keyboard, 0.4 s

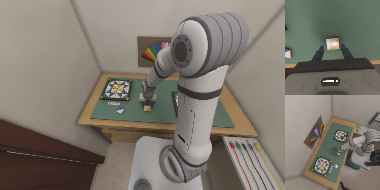R 37 613 383, 1 100 0, 100 -1 -3, 58. Base. Camera 672, 0 78 62, 100 0 0

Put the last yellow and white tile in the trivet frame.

> d1 f25
